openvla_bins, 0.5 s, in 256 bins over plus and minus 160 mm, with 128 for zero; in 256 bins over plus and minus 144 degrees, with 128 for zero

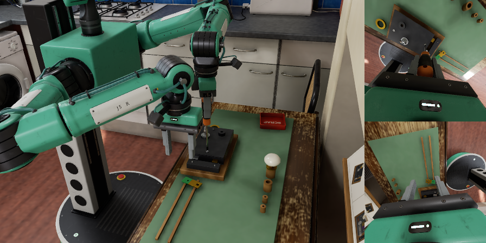R -5 75 851, 6 86 51, -95 -12 30, 50. L 75 -33 1039, 5 86 50, 2 50 -87, 31. Base. Camera 1469, -5 -86 -51

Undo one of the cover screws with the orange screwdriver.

128 128 128 128 128 128 116 128 129 127 131 177 157 0 128 128 128
